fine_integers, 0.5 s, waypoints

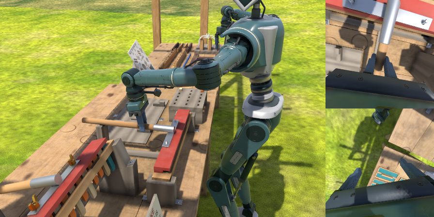R 267 -381 266, -1 0 -100, 64 77 -1, 110. L 324 526 138, -16 -4 -99, -24 97 0, 23. Base. Camera -235 1397 703, 43 -80 -43, -89 -46 -3
26656,-38084,26592,-10653,-29498,76,11000,32439,52559,13825,3601,-29570,304,2333,0,0,0

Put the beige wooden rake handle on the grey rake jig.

26645,-38110,26588,-10653,-29499,73,11000,32464,52501,13583,3588,-29575,436,5033,8,0,0
